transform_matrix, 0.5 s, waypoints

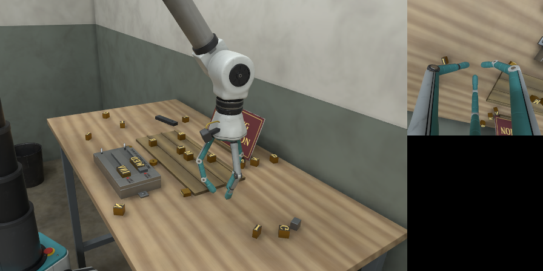R 139 -791 81, 0 0 -100, 59 81 0, 34, tips 0 -23 199, 20 12 199, -20 11 199. Base. Camera -489 -1112 529, 78 48 -40, 53 -85 3
matrix: -0.807 0.590 -0.002 0.139 0.590 0.807 0.002 -0.791 0.003 0.000 -1.000 0.081; gripper: 0.034; thumb: 0.000 -0.023 0.199; index: 0.020 0.012 0.199; middle: -0.020 0.011 0.199
base: 0.000 0.000 0.000

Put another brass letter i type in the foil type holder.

matrix: -0.491 0.871 -0.001 0.126 0.871 0.491 -0.002 -0.886 -0.001 -0.002 -1.000 0.047; gripper: 0.033; middle: -0.020 0.012 0.199
